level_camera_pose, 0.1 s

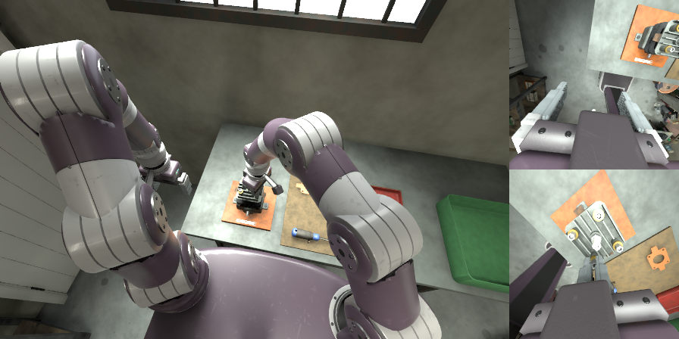R 8 741 392, 0 100 0, 59 0 80, 9. L -250 630 346, 0 100 0, 98 0 -21, 94. Base. Camera 1719, 0 84 55, 100 0 0
R502685348500600500559500580009 L438658337500600500598500479094 B500500500

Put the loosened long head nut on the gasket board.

R502685348500600500513500599000 L437658337500600500598500479094
